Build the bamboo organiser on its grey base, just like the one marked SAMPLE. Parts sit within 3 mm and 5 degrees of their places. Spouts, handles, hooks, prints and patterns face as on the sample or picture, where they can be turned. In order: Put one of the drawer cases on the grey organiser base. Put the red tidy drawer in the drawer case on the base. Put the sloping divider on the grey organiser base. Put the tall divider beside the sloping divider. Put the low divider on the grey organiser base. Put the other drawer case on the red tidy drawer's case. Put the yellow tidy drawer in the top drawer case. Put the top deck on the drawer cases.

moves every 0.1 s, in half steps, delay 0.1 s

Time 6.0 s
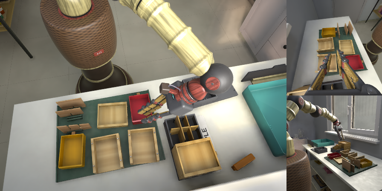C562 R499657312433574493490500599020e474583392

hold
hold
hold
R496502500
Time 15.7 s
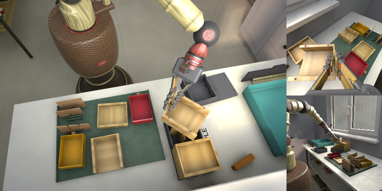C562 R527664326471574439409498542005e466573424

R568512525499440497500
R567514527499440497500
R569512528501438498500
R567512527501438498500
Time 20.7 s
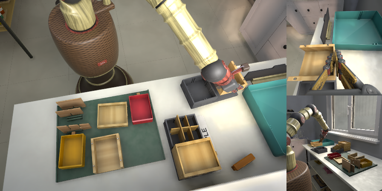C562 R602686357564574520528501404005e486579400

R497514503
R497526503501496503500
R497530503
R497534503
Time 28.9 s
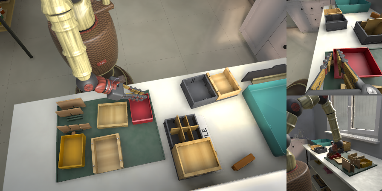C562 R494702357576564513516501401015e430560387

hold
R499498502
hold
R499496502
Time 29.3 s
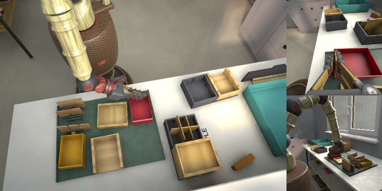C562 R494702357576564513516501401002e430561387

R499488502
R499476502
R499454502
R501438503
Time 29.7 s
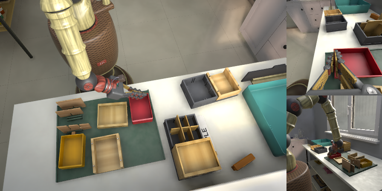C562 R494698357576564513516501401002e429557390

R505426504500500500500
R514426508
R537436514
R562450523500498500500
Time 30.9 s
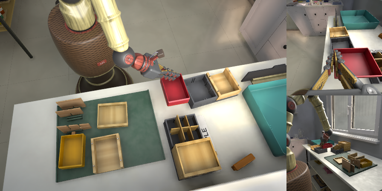C562 R537680372574565515522499402002e449548410

R604492537499496497500
R604494537499496497500
R604494537
R606494538498496499500
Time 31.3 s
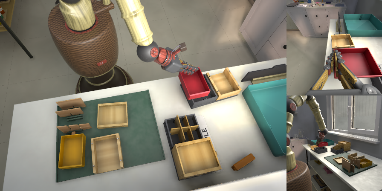C562 R558679380574565517524498403002e460551413

R606494538496496498500
R604494537496496498500
R602498536
R597502534499496497500
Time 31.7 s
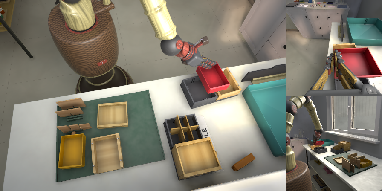C562 R582679388573565518527496404002e471555417

R579516528
R559528519499498497500
R533530510
R512522503498500499500
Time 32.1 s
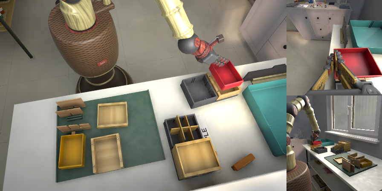C562 R593684392574565519529496404002e480562418

R498510499
hold
hold
hold
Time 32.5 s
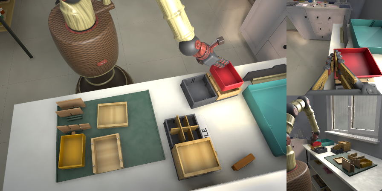C562 R594686392574565519529495404002e480564417

R497498501
R497500501
R495502502499498497500
R496504500
R496506500
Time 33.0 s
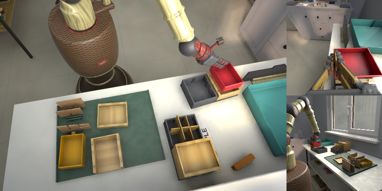C562 R593687392574564519529495405002e481564417

R497506501
R497508501
R497508501
R496508500
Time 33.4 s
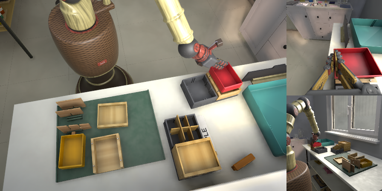C562 R593690392574564519529495405002e482566416

R497506501
R498506499
R497506501
R496508500
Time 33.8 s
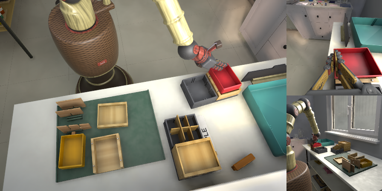C562 R593692392574564519529495405002e482567416

R497506501502500501500
R498506499
R498506499502500501500
R496508498
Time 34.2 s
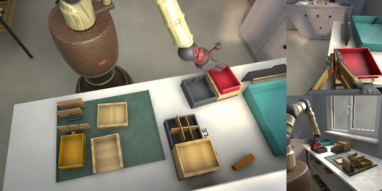C562 R593694392574565520530496405002e483569415

R498508499503500499500
R498506499503500499500
R498506499
R498506499502500501500
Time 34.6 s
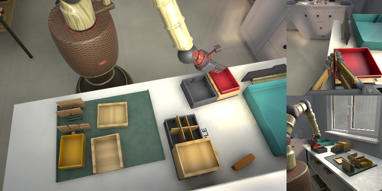C562 R594696392574564521529498404002e484571414

R496508498504500502500
R496508498
R498506499
R497506501
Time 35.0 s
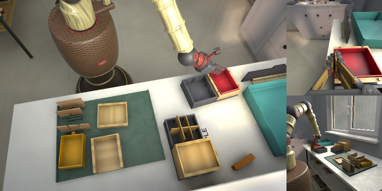C562 R594699391573564522530500404002e485573413

R497506501
R497506501
hold
R497498501502500501500
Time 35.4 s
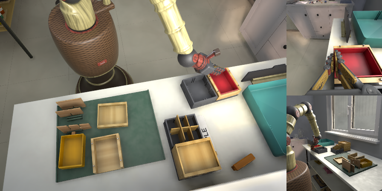C562 R594700391573564522530499404002e486574412

hold
hold
hold
R497498501500502500510
hold
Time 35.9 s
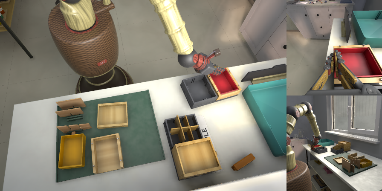C562 R594700391573564523530500404002e486574412

hold
hold
hold
hold
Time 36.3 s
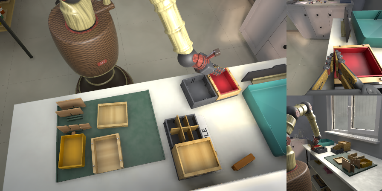C562 R594700391573564522529500404011e486574412

R497496503
Re513504490
R495490502
R496482500
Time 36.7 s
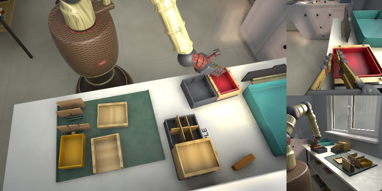C562 R594700391573565522529500404016e486573412

R492460499
R487436499
R475422493500506500500
R457422483498516504500
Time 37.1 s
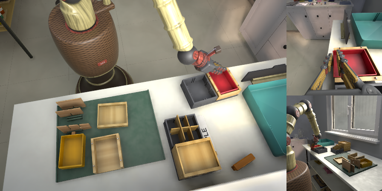C562 R591690390574564521527500404016e481565414

R434438471499530506503
R413458460499546508500
R398480453500556511500
R393492451501560512500e452458536
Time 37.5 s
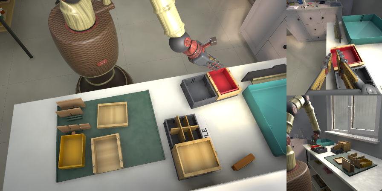C562 R576681383573568500500500400019e469552421

R395496452503560512500e458464530
R396500452503558512500
R411498459502552510500
R437498474501536507500
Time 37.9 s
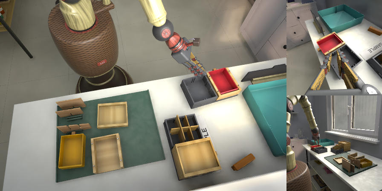C562 R558681374564573477465501406019e459546428

R463498486500520504500
R476498490499514502500
R479498489499512502500
R478494490500512500500
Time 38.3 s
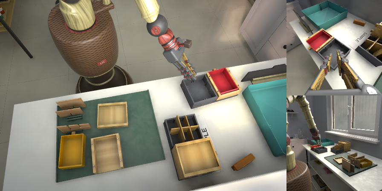C562 R551681371559574468452500413019e454548432

R476492490500512500500
R476494490500512500500
R475496491499512502500
R475496491499514502500
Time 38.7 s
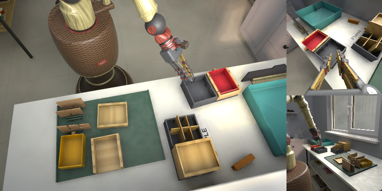C562 R546681369555575463444500417019e446554437

R471496492500516500500
R455500487502522501500
R444502478502530501500
R438498473500534500500
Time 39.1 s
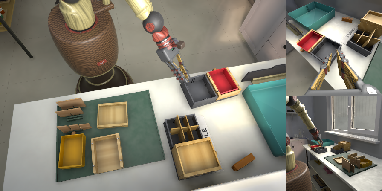C562 R539680366549575456432500426019e433570446

R429498469498540499500
R413498464498546499500
R403498457498554499500
R393496455498560499500
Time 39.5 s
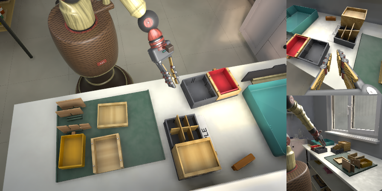C562 R526680359536574444416501446019e428570449

R389494454496562500500
R387496455496564500500
R387498455496564500500
R387498455497564503500
